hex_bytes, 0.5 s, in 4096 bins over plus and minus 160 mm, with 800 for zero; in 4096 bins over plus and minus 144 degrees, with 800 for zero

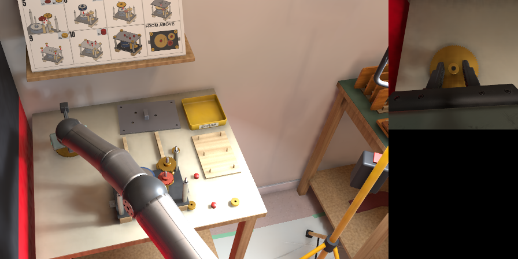R -342 1077 890, -24 82 53, 91 0 41, 34. Base. Camera 1100, 5 74 67, 100 -6 0

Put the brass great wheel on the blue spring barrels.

7FA8048068017FC800FFB800800800
